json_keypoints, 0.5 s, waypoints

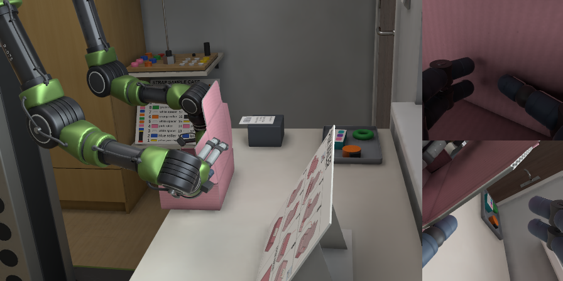R 553 -156 881, 22 98 -3, 40 -6 91, 65, tips 0 -42 146, 12 41 147, -12 40 147. L 488 35 739, 12 -40 -91, -4 91 -40, 21, tips 0 13 140, 12 -25 146, -12 -24 146. Base. Camera 831 -1297 1390, -22 90 -36, 97 21 -8
{"right": {"points": [527.3, -273.3, 884.9, 536.4, -153.6, 842.3, 570.6, -158.9, 920.4], "thumb": [0.0, -42.0, 145.8], "index": [11.5, 40.6, 146.9], "middle": [-11.5, 40.5, 146.6]}, "left": {"points": [473.6, 83.0, 848.6, 487.5, 53.9, 731.2, 489.0, 16.7, 747.7], "thumb": [0.0, 13.2, 140.4], "index": [11.5, -24.8, 146.5], "middle": [-11.5, -24.5, 146.1]}, "base": [0.0, 0.0, 0.000]}

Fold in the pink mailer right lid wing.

{"right": {"points": [472.4, -242.9, 870.8, 499.1, -122.2, 839.9, 551.7, -148.4, 902.6], "thumb": [0.0, -42.2, 144.8], "index": [11.5, 41.0, 146.9], "middle": [-11.5, 40.8, 146.7]}, "left": {"points": [472.2, 82.7, 839.7, 485.0, 66.6, 716.3, 487.6, 2.4, 745.0], "thumb": [0.0, 44.1, 148.2], "index": [11.5, -24.9, 146.2], "middle": [-11.5, -24.4, 146.2]}}
